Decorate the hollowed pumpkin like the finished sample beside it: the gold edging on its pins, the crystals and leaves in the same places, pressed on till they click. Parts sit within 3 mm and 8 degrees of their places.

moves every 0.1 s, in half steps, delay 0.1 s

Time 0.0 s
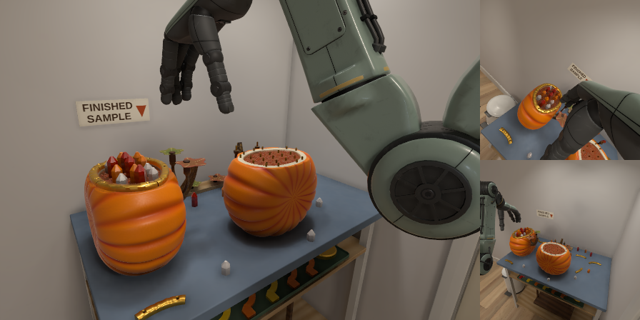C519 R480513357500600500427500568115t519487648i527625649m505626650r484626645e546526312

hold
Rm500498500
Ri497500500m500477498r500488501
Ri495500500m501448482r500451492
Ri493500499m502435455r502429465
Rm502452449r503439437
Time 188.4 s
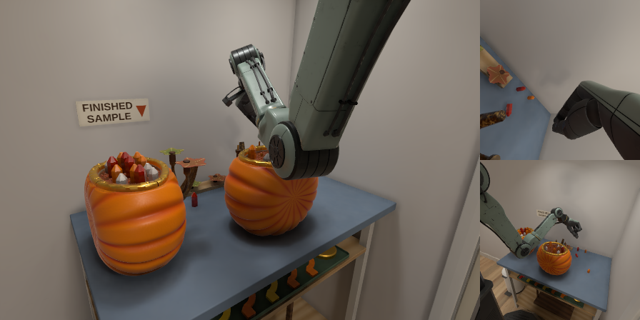C519 R516545476553581525459498591000t519548649i523561650m508552586r487549576e526534362

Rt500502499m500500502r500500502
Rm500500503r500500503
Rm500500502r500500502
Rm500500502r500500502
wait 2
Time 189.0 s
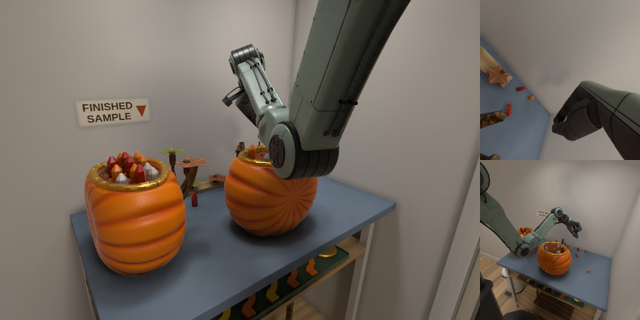C519 R516545476553581525459498591000t519546649i523561650m508552589r487549579e526534362

hold
R503522506496502512500t500502499i500504501
R505546512489504526500t500494500i498514503
R509558516484506539500t500487499i498519501
R510562519481508549500t500485500i497519501m500500501
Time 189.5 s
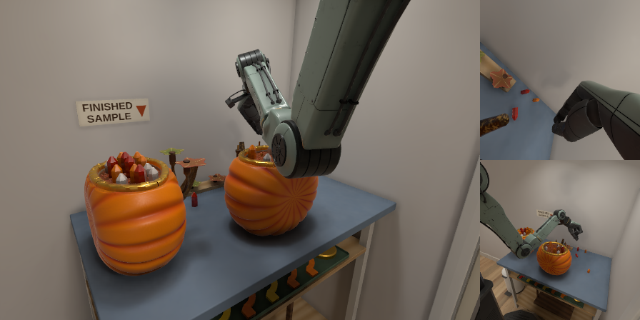C519 R516552478542589520462498592000t519544649i522566651m508552589r487549579e527534364

R513562518478508554500i498515499
R514560516479508557500t500495500i499505499
R514560516480508559500i500501499
R514560516480508559500
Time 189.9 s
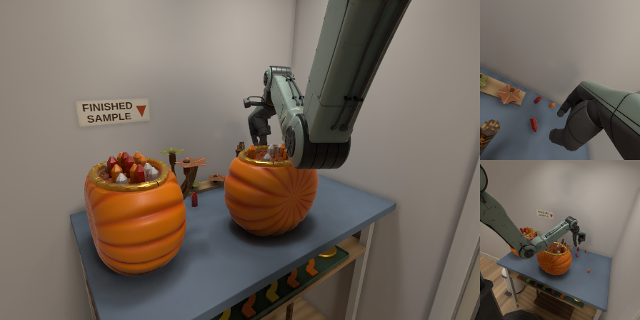C519 R517566481504600502468499595017t519531649i520583651m508552590r487549579e534532369

R515560515482508556500
R513560514485510553500
R510556512488508548500
R510552512489506542500
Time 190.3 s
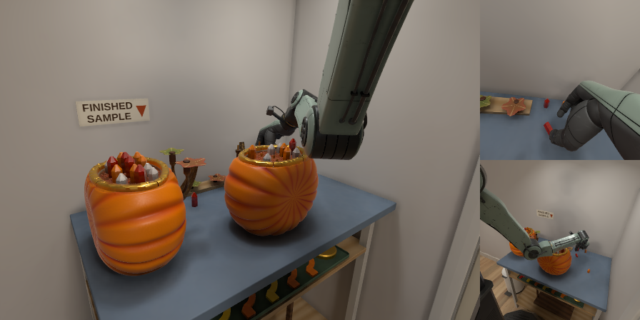C519 R518579484463592490474501597017t519531649i521582651m508552590r487549579e542529375

R509550509491506534500t500501500
R507546508495506527500
R503536506498504517500
R502526505499502506500
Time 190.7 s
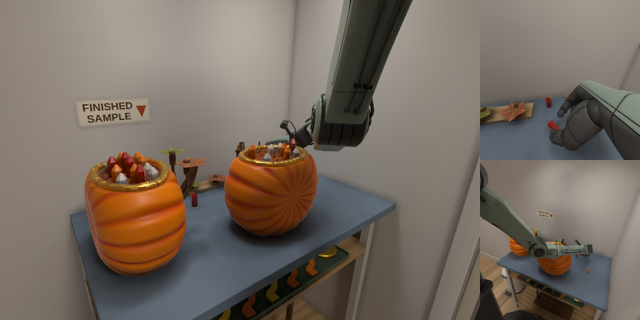C519 R518589486442580486478501597016t519532649i521582651m508552590r487549579e547525382

R501516503
R500506500500500500500
hold
hold
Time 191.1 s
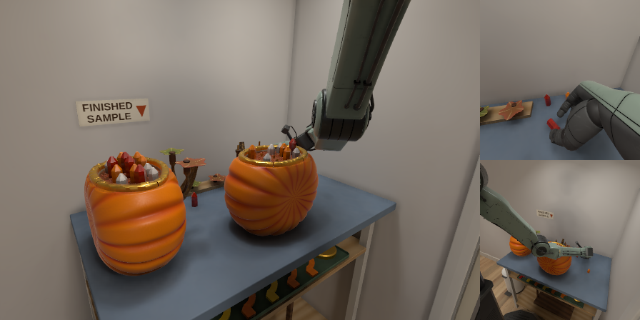C519 R518592486440579486478501598016t519532649i521582651m508552590r487549579e548522385

hold
R486514506
R472528510502500501500
R477536508
R491536504
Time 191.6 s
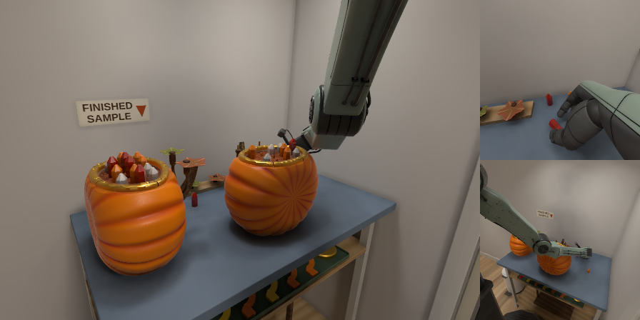C519 R515596487440578486478500598016t519532649i521582651m508552590r487549579e548521388

R498528499501500498500
R501518498
R500510500
hold
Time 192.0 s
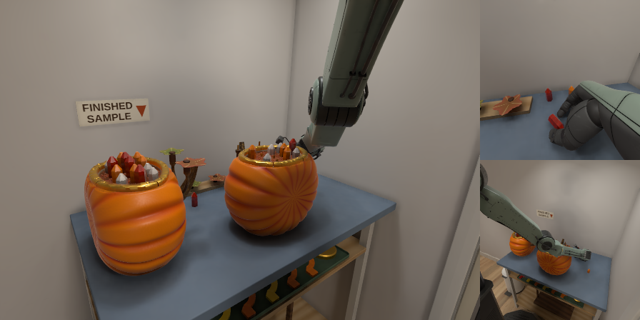C519 R514601488440579487478500598016t521532649i521582651m508552590r487549579e548517393

hold
Rt499502500i500497500
Rt498505500i500494500
Ri500494500
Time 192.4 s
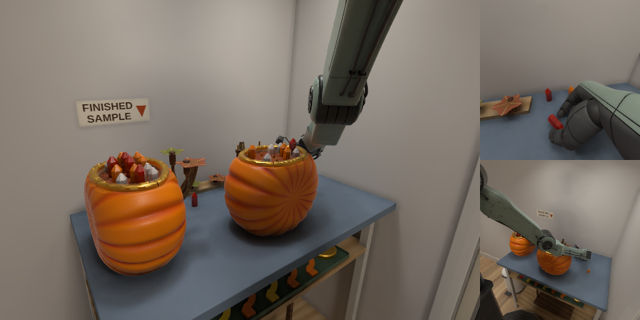C519 R514601488440579486478500598017t521531649i521581651m508552590r487549579e548516394

Rt498506500i500493500
Rt499506499i501493499
Rt498507499i500497499
Rt499505499i501495499m500500499
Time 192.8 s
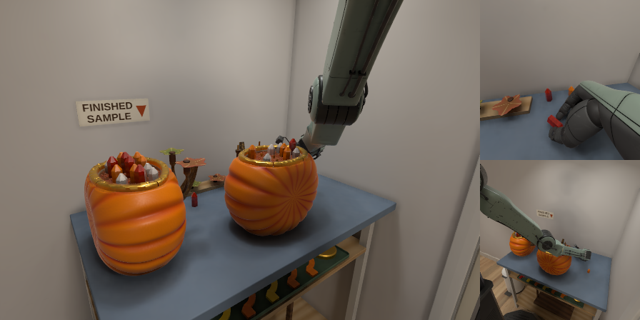C519 R514601488440579486478500598010t521534649i521574651m508552590r487549579e548516393

Rt498509498i501492498m500500497r500500498
Rt499513496i502487496m500499496r500500496
Rm500500496
Rt499513496i502488496m500500496r500500497
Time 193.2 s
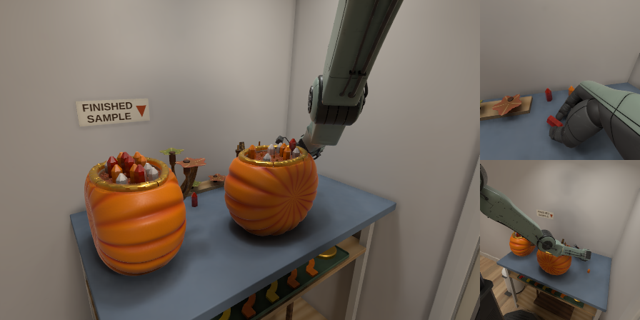C519 R514601488440579486478500598007t522536649i521572650m508552587r487549577e548516393

Rm500500496r500500497
Ri502489497m500500496r500500497
Rm500500496r500501497
Rm500500496r500501497
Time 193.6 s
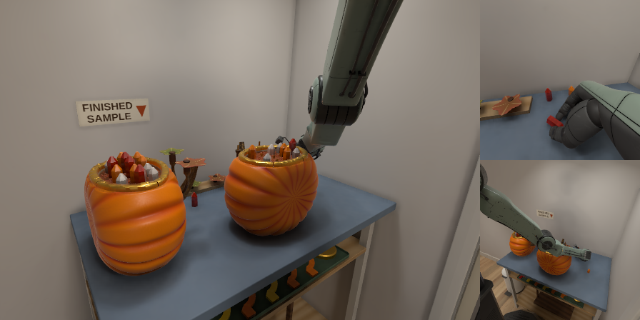C519 R514601488440579487478500598007t522536649i521572650m508552583r487549573e548516393

R501500498
R504482497500494496500m500500497r500501497
R506462497500490491500
R521450495499488484500t501508498m500501498r500501498
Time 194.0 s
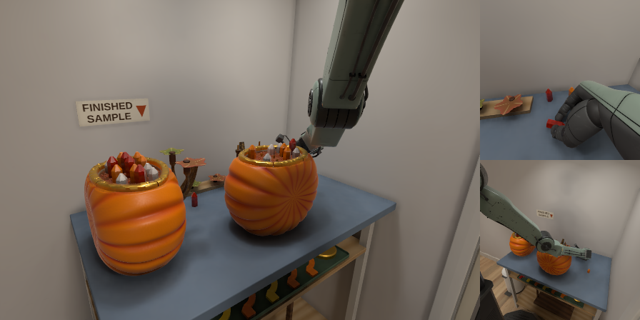C519 R515599488442580485475500597000t520543647i523566649m508552578r487550569e548517392

R552450482500476470500r500501498
R579452474504466459500t500503500i500497499m500501499
R581468471505464457500t499493503i499506503m499499513r500497512
R548486482502478474500t499497503i499504503
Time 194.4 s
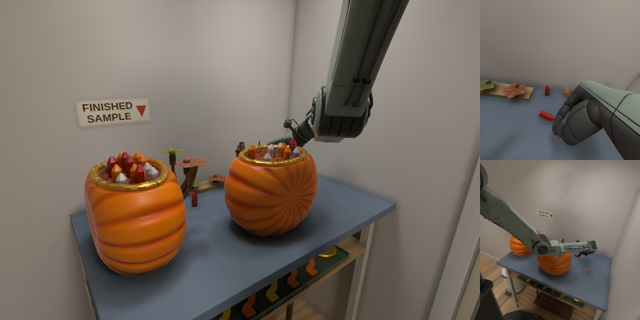C519 R528589483467592479458506591000t520546646i523563648m508553577r487551567e548521387

R514498494t499500502i499502502
Rt500505500i500496500m500501503
Rt500506500i501495500
R497500501t500499500i500501500
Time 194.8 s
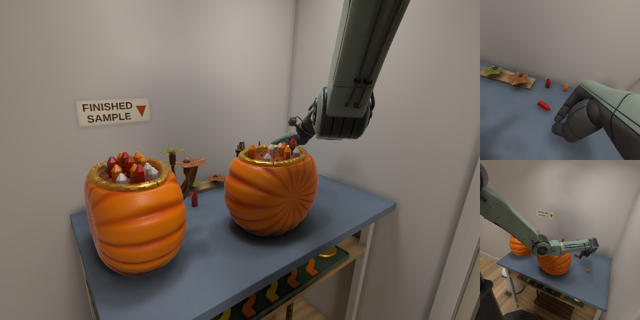C519 R533588482475594477453509588000t520546649i522565650m508552589r487548580e549521386

R479504505501506507500t500495500i499507500
R456508511503514515500t500491500i498513501
R446512512501516519500t500489500i498513500
R449512511502516517500t500489500i499511499
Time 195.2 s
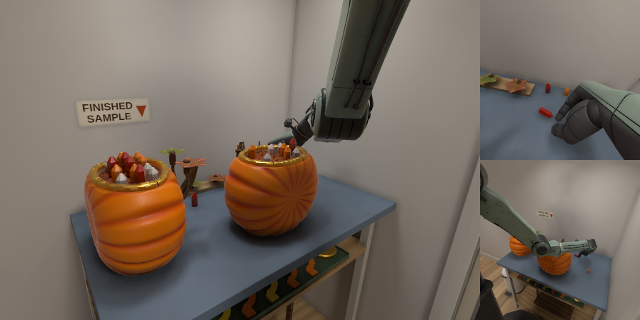C519 R526589483467592480459505591003t519541649i521573651m508553589r487548580e548522386

R460510511504514514500
R472510506502508508500
R487504502502504505500t500499500
R496500500
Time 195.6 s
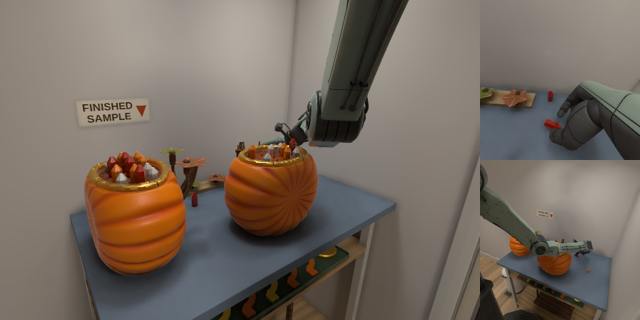C519 R518591485458589484466501594016t519532649i521581650m508553589r487548580e545523385

R500500500
hold
hold
R490516506
R480532512500502500500
